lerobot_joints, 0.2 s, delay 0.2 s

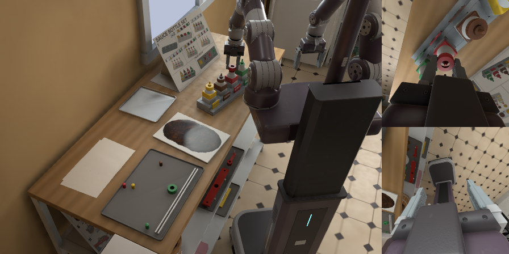R joints -18 11 13 127 0 28 18, 336 -101 262, 0 0 -100, 0 -100 0, 94. L joints -1 56 2 84 -2 41 168, 527 186 149, -6 2 -100, 25 97 1, 37. Torso joints 878. Base. Camera -969 575 1165, 73 -9 -68, -12 -99 0
{"right_j1.pos": -17.9, "right_j2.pos": 11.4, "right_j3.pos": 12.8, "right_j4.pos": 127.4, "right_j5.pos": -0.1, "right_j6.pos": 28.4, "right_j7.pos": 17.9, "right_grip.pos": 100, "left_j1.pos": -1.0, "left_j2.pos": 56.1, "left_j3.pos": 1.7, "left_j4.pos": 84.2, "left_j5.pos": -2.1, "left_j6.pos": 41.4, "left_j7.pos": 168.3, "left_grip.pos": 39, "t1.pos": 877.7, "forward.pos": 0.0, "left.pos": 0.0, "turn_left.pos": 0.0}

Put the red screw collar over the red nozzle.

{"right_j1.pos": -17.9, "right_j2.pos": 11.4, "right_j3.pos": 12.8, "right_j4.pos": 127.4, "right_j5.pos": -0.1, "right_j6.pos": 28.4, "right_j7.pos": 18.0, "right_grip.pos": 100, "left_j1.pos": -0.9, "left_j2.pos": 57.1, "left_j3.pos": 2.1, "left_j4.pos": 83.6, "left_j5.pos": -2.1, "left_j6.pos": 40.4, "left_j7.pos": 168.3, "left_grip.pos": 29, "t1.pos": 877.7, "forward.pos": 0.1, "left.pos": 0.1, "turn_left.pos": 0.0}
